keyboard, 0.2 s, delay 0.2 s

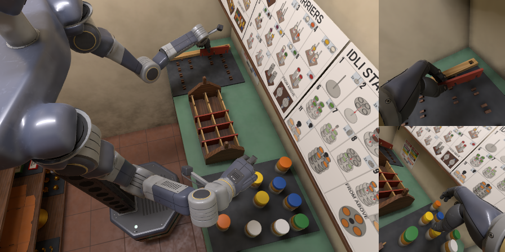R 119 701 254, 27 93 26, 67 -37 64, 71, tips 15 4 125, 23 90 126, 6 90 125, -10 40 66, -21 39 60. L 52 858 1031, 29 96 6, 22 0 -98, 1, tips 15 -38 125, 25 -53 126, 6 -55 125, -10 -41 57, -21 -41 52. Base. Camera 944, -5 85 52, 100 6 0

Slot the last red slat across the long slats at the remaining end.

L> a19 r25 s35 k1 l1 x1 ring -1 -1 0
